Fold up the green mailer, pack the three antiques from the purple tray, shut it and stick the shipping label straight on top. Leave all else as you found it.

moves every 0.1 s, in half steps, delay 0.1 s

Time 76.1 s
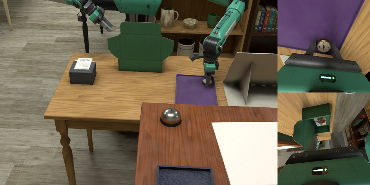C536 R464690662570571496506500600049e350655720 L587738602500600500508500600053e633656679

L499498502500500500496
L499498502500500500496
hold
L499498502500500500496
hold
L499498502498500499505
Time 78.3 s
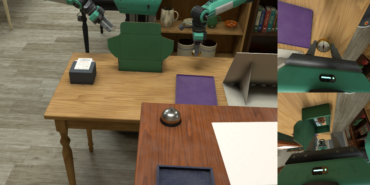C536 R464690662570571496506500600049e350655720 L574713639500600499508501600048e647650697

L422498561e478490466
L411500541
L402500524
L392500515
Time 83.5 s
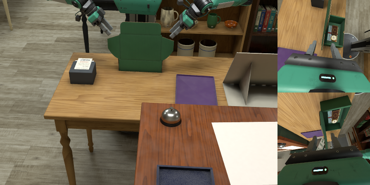C536 R465683635564577495508500600049e362649703 L540682628436576505508500600051e642652690

R499500502 L495500502
hold
R497498501
hold
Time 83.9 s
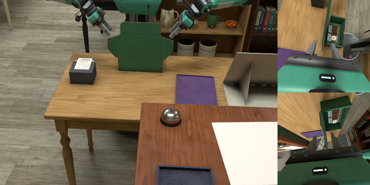C536 R465683635564577495508500600049e362649703 L539682628436576505508500600051e642652689

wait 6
R500498504
hold
hold
hold
R505528502500500500493 L494528504500500500490e497504497
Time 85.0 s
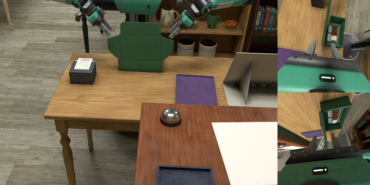C536 R465683635564577495508500600049e362649703 L539682628436576505508500600051e642652690

R512560503500500500483 L487560505500500500481e496510494
R516578503 L484576506
R514570502 L484568506
R509546504 L490544507
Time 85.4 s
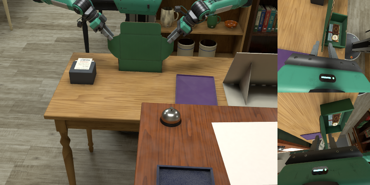C536 R466691635564577495507500600032e363654702 L537690629436576505508500600032e642654689

hold
R501498503 L501498503498500499500
R501498503499500502484 L501496503498500499484
R499498502 L499498502
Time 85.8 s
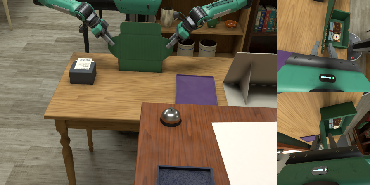C536 R468699635564577495507500600032e363657701 L536698629436576505508500600032e641656689

hold
hold
R499498502498500499484 L499498502500500500484
hold
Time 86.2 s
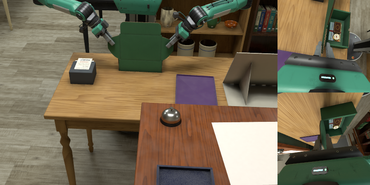C536 R468699635564577495507500600016e364656701 L536698629436577505508500600016e641656689

R500498504500502500500 L499498502500498500500
R501498507501516498500 L499498506500484500500
R502498510501530498500 L498498510500470500500
R503498512498538499500e485474518 L498498514500462500500
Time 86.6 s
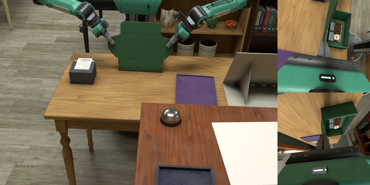C536 R468699636563577492512500599002e363656702 L536698629436577502503500600002e642656690

R503498512498540499500 L498498514500460500500
R504498511501538498500 L497498512502462501500e510488516
R504498511501538498500 L495498511502462501500
R504498511500540500500 L495498511502460501500
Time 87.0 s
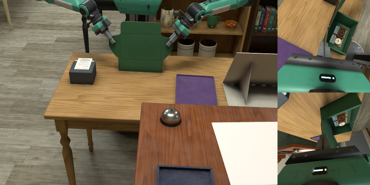C536 R469699638559577475538501592002e360650705 L536698632437576484476501597002e646654695

R506498511500540500500 L494498513502460501500
R507498510500538500500 L494498513502462501500
R507500510500538500500 L492498512503462499500
R507500510502538501500 L492498512503462499500
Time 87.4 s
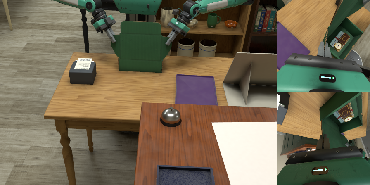C536 R470698640550576459563501578002e360646706 L535698634444576467449500586002e647653697

R507500508502538501500 L491498509502462501500
R507500508500540500500 L491500509500462500500
R507502508500538500500 L491500509500462500500
R508500506502538501500 L491500509502462501500
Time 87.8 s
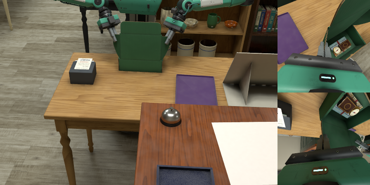C536 R471698641537576447582500557002e363647701 L534698635456576453428500569002e645653694

R508500506502538501500 L490498508503462499500e470496456
R508500506502540501500 L490498507503462499500e465496451
R508500506500538500500 L490498507500462500500e461496451
R509500504500538500500e551496460 L490500507500462500500
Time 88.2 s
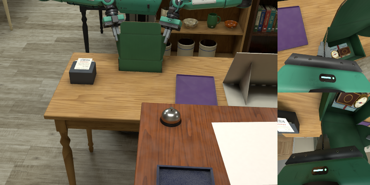C536 R473698642521576439595500532002e371648694 L532698636470576443411500546002e639653686

R509500504500538500500e553494460 L489498506502462501500
R507500503502540501500 L489498504502462501500
R507502503500538500500 L489500504502462501500
R508502501500538500500 L489500504500462500500
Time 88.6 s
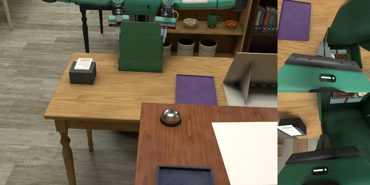C536 R476698642503576435600500505003e381647686 L530698637487576437402500520002e630653676

R508502501502540501500 L488500503501460498500
R507502499502540501500 L488500501503462499500
R506502501502536501500 L490500502502464501500
R504502502500522500500 L495500502500478500500
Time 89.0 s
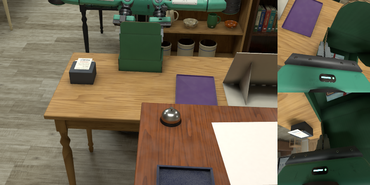C536 R478698642485576437597500477003e393648679 L528698637506576436400500491002e617654665

hold
L499500502502498501500
Le500494500
hold
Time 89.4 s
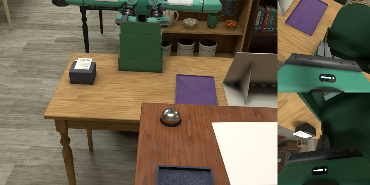C536 R478698642479576438595500467002e397649677 L527698637512576436402500482002e613655663

hold
R494502504502486501510 L505500504502516501510
R489502506502470501522 L509500504502532501522
R488500508500462500500 L510498507500538500500
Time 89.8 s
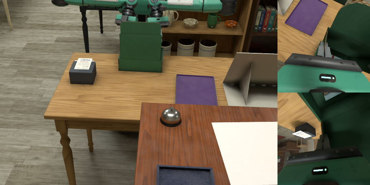C536 R478698642481576438596500471009e396648678 L527698637510576436401500485011e614654664

R490498508500462500507e447492531 L507496508500538500507
R490498508500462500500 L510498507500540500500
R487498509500460500504 L513498506500540500504
R484498510500460500500 L515498507500538500500
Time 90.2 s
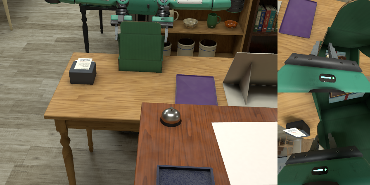C536 R476699643496576435600501494032e384647684 L529698638494576436400500509032e627654673

R484498510500462500503 L514496508500538500503
R482498510501462498500 L516498509500538500500
R481498513501462498500e444496551 L519500511500538500500
R473498521500462500500 L528498517500538500500
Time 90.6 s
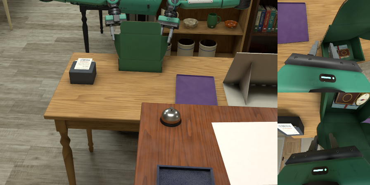C536 R473699645516577438597500526039e372648693 L533698639474577441408500540039e639654686

R464498530500460500503 L538498524500540500503
R457498531500460500500 L546496525500540500500
R456498524498462499503 L545496518500538500503
R458498505498462499500 L538496498499538502500
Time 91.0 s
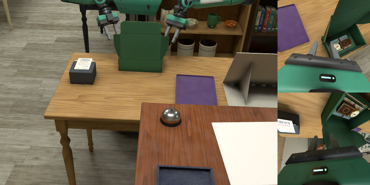C536 R466698650533577445586500551042e359647707 L540698643459577451423500564042e650654703

R462496487500462500503e469490550 L531496479499538502503
R465494475501460498500e479488537 L529496469497538501500
R469494473499460497500e486492527 L527496469497540501500
R478496475495462496500 L515496472498538504500e496498489
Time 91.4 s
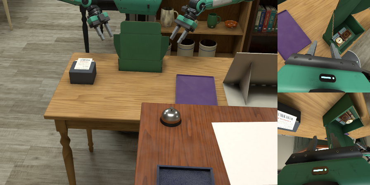C536 R458698648547576456568500573048e351646718 L548698640446576463443500582048e655654713

R494496475494464493500e497502501 L502496472498538505500e491496476
R504498471495464491500e507528484 L488498473496538509500
R512502468495462491496 L482500472495536511496
R516498470494462489500 L479500473497536512500
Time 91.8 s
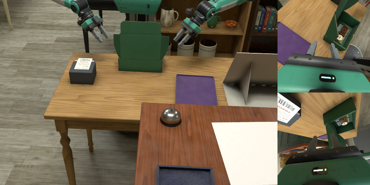C536 R456698642561573468547499588048e351648719 L549697634435573479468499595048e653654709

R517496472492464488500 L478498475496536514500
R523500482494466484500 L473500488497534516500
R529500493495468482508 L468500499498530519508e478512461
R536500503495474482500 L464498508499526517500e482506468
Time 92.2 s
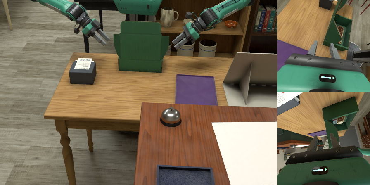C536 R460698636574566484522500598044e354657713 L544698629424565495493499600044e649656701

R539498507496482485512 L461498513499518513520e481506469
R543498511499490493500 L457498518499510508500
R548498511499496497504 L452498520498504504504
R553498509 L451498517
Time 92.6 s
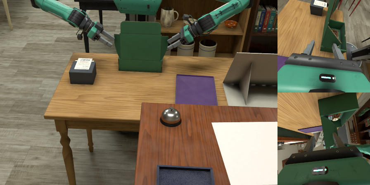C536 R468698637581558494508500600064e358663708 L536698631418557506507500600064e646658695

R550500505500500500491 L451498511500500500491
R549498498 L448498507
R545498494500500500477e527494469 L453498503500500500471
R536498494e522494475 L462498501
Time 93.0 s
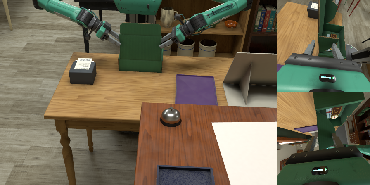C536 R479698637582558494507500600059e363663702 L526698633418557507508500600059e642659690

R526498496500502500480 L474498499500498500480
R514500498 L486498498
R508498497500500500479 L490496498500500500480
R504498495 L494498495
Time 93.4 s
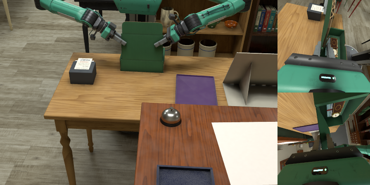C536 R484698636581558494508500600020e366662698 L520698632418557506508500600020e639658686

R502498496
R503498499 L495498498
hold
L496498500
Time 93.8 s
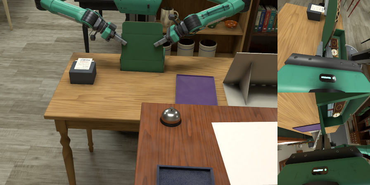C536 R484698635581558495507500600006e367662698 L520698631418557508509500600009e638659685

hold
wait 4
L497498501500496500515
L499498506
L506498511498496499528
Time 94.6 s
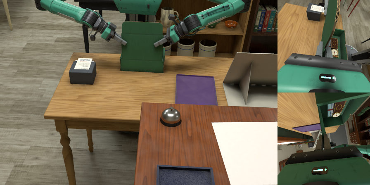C536 R484698635581558495507500600006e367662698 L520697631418557508509500600019e638659685

L511498514
L516498514500498500516
L535498509
L557498506
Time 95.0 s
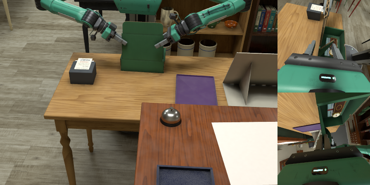C536 R485698635581558494507500600006e367662698 L522698633418557506508500600061e640658688

L571498495e526496536
L568492487501496498500e521494531
L544460489509476491500e520476529
L521428498515456482500
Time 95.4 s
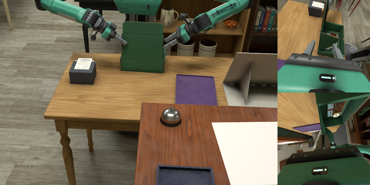C536 R485698635581558494507500600006e367662698 L535697632418558505506500600061e646658696

L505408504519444478500
L498406504520440476500
L487410499521440477500
L475412497521440479500
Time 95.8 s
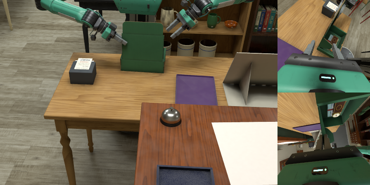C536 R485698635581558494507500600006e367662698 L538681632430569485470489595061e648649700

L464416497521442479500e452428441
L456418495520440476500e436412432
L446432493520440476500
L435452493521440477500
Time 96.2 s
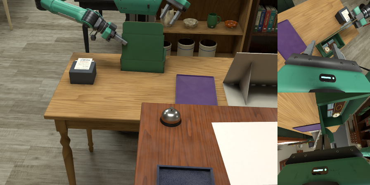C536 R485698635581558494507500600006e367662697 L532663631452583470431486571061e640635689

L424478488521440479500
L414496485519440478500e364420423
L408504485520440476500e349424432
L413506489519446478500
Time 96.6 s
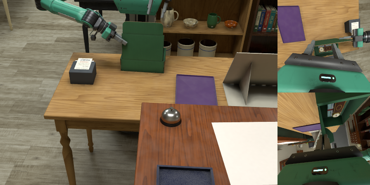C536 R485698635581558494507500600006e367662697 L517658628480593469406492534061e616617673

L439524494510466487500
L469542501
L486554502500498500500
L488550503
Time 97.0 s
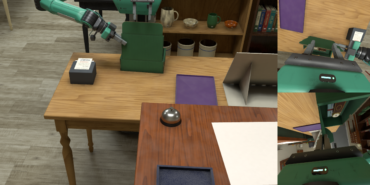C536 R484698635582557494507500600006e367662697 L503663626499597474400500507061e595611664

L489532504
hold
hold
hold
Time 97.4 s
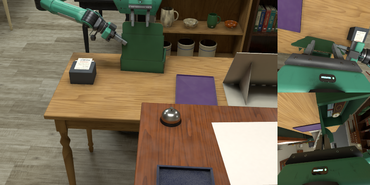C536 R485698635582557494507500600006e367662698 L501670626499597474400501508061e593614662

hold
hold
L504498502
L505496502
hold
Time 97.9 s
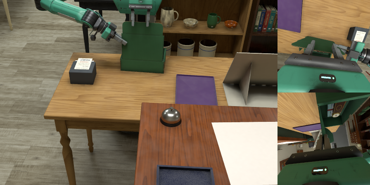C536 R485698635582558494507500600006e367662698 L501670626498597474400500508061e593614662

hold
hold
L503500523e503494503
L504502544e508492506
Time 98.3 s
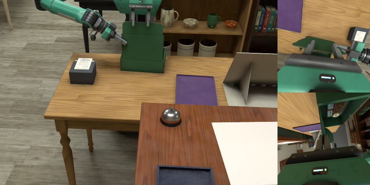C536 R485698635582558494507500600006e367662698 L502670626498597474400500508061e594614662

L504506554e513496506
L504510554e507500503
L503518552e505500502
L504522550
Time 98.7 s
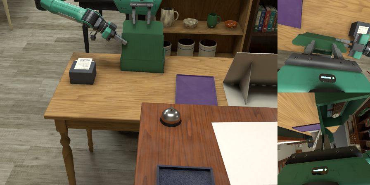C536 R485698635581558494506501600006e367662698 L503671635498596473400500508061e596612664

L504522550
R498498499503504499518 L504524550
R496498505 L503532541
R493498510501504498533 L503540528
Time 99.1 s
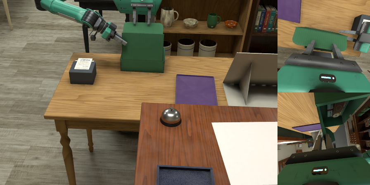C536 R485698635582558495506501600024e367662698 L503676646498596473400500508061e597612664

R490496513 L502528516
R486498516500502500516
R467498516
R446500513 L500506500
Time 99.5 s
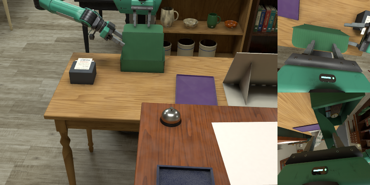C536 R482698638582557493508501600062e365662700 L503680649498597474400500508061e597614664

R430498504 L501518503
R432498495500498500467 L501530503500500500508
R461502476e495502506 L501532503
R492504459502500501460 L500526500500500500519
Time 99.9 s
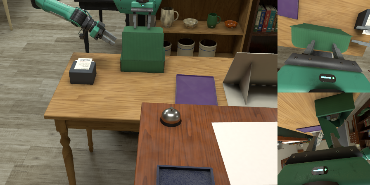C536 R468698638582557494507501600038e358664708 L503684649498597474400500508068e597616663

R514506454502500501472 L502520501
R527508460 L504516502499500502510
R557516482 L504514502e498502499
R581520501 L502514501e496502498
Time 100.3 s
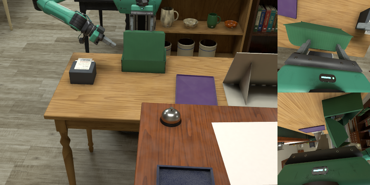C536 R471700629582557494507500600000e363664703 L503687650498596474400500508090e596618662

R562516508 Le497506497
R524506504 L502508501502500501500
hold
hold
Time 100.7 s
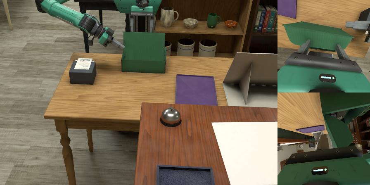C536 R481703630582558494507500600000e368665697 L503689650498596474400500508090e596617662

hold
R502498501
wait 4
R504498502
hold
R502498501
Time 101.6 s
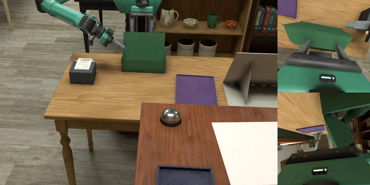C536 R482703630582557494507500600000e368665697 L503689650498597474400500508090e596617662

hold
hold
R546500505 L507516510
R582502513 L512530523
R571506528 L516544538502498501500
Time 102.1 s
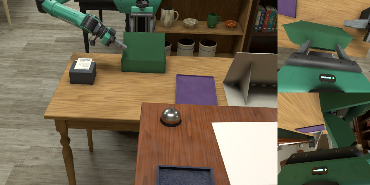C536 R487703630582557494507500600000e370665695 L504690651498597474400500508089e596618662

R530510540 L512550547
R505514542 L505552548
R499516537 L501548542
R501516527 L501546531
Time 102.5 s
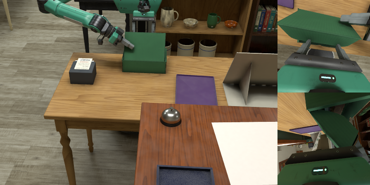C536 R493705638582557494507500600000e372664693 L506700660498597474400500507090e595621660

R502516521500498500500 L501544522e485518489
R503516519 L501542518
R503518519 L500538515
R502518516e497502503 L501538512
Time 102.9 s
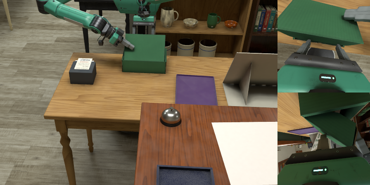C536 R494708641582557494507500600000e371666695 L506709665498597475400500507090e592625658

R502518514 L501534507
R501518512 L501532507
R501520512 L501530507
R501520512 L501520507
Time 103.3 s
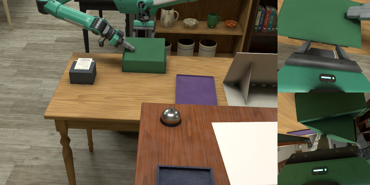C536 R494712644582557494507500600000e370666696 L506716667498597475400500507090e591630656

R500520509 L500506504
R501520507 L500498509
R501520507 L501496518
R502520505 L503484541e485488500
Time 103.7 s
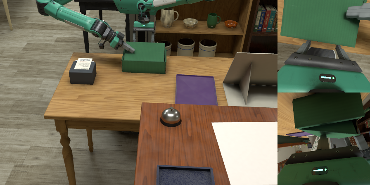C536 R494716645582557494507500600000e370668696 L506718669498597475400500507090e590632655

R500520504 L505472562e480478500
R500520504 L505476548
R501518503 L502490521
R500512500
